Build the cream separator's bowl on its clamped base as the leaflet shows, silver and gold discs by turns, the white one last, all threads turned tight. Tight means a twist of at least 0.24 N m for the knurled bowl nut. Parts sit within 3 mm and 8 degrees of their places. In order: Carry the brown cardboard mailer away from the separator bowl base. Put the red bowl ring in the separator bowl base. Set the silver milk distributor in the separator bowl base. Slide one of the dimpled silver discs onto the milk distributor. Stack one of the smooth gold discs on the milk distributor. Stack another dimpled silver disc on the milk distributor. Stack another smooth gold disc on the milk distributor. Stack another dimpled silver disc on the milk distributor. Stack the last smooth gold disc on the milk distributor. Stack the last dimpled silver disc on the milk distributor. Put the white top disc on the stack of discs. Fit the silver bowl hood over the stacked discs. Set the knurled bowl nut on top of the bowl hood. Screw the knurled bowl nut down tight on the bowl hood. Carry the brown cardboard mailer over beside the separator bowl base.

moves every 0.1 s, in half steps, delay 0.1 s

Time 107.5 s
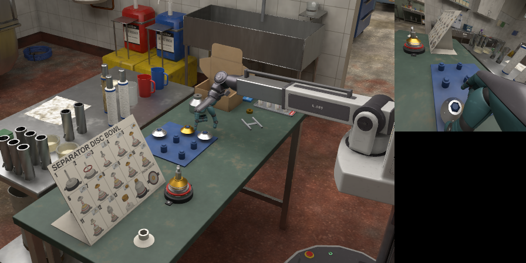C532 R514764683510593464404500472049t515501622i515594621m506536587r491531578l482532570e553715696

R502550500
R500538500
R498520500
hold
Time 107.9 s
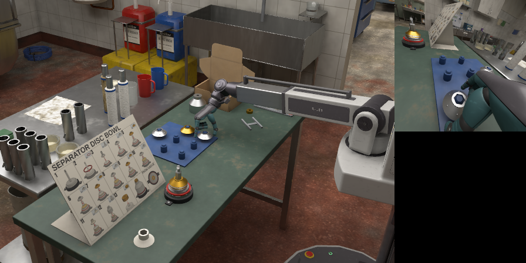C532 R514773683510593464404500472049t515501622i515594621m506536587r491531578l482532570e553723696

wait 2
R500500502t500503500i500497501
Rt500505500i500495501
R500500502i500495501
Rt500503500i500495501
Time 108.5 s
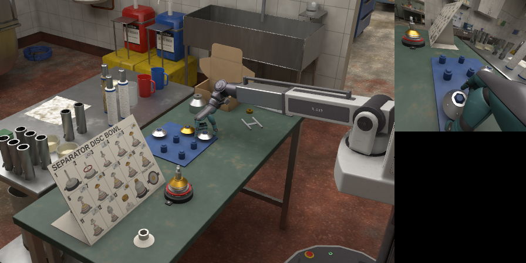C532 R514774683510593464404500472045t515503622i515591622m506536587r491531578l482532570e553724696

Rt500502500i500496501
Rt500502500
Rt500499500
Rt500503500i500494501m500500498r500499498l501500499
Rm500499496r500499496l501499497
Rt500505500m500498496l501499496
